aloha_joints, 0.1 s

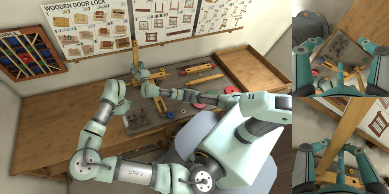R joints 51 2 -52 84 102 103 -55, 709 -96 1079, 89 -45 1, -45 -89 -1, 18, tips 0 -37 147, 5 5 146, -4 5 146. L joints 104 45 -90 106 -118 119 66, 473 229 1072, 0 0 -100, 71 70 0, 100, tips 0 58 147, 50 -29 147, -50 -29 147. Torso joints 381. Base. Camera 133 383 1780, 40 -39 -83, -68 -73 2
[1.819, 0.789, -1.576, 1.850, -2.065, 2.082, 1.148, 0.70, 0.000, 0.058, 0.147, 0.050, -0.029, 0.147, -0.050, -0.029, 0.147, 0.891, 0.028, -0.899, 1.467, 1.785, 1.789, -0.958, 0.12, 0.000, -0.037, 0.147, 0.005, 0.005, 0.146, -0.004, 0.005, 0.146, 0.381, 0.000, 0.000, 0.000]

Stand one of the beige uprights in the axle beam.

[1.819, 0.789, -1.576, 1.850, -2.065, 2.082, 1.149, 0.71, 0.000, 0.059, 0.147, 0.050, -0.029, 0.147, -0.051, -0.029, 0.147, 0.881, 0.030, -0.904, 1.459, 1.782, 1.781, -0.937, 0.19, 0.000, -0.005, 0.134, -0.025, -0.015, 0.117, 0.026, -0.015, 0.115, 0.381, 0.000, 0.000, 0.000]
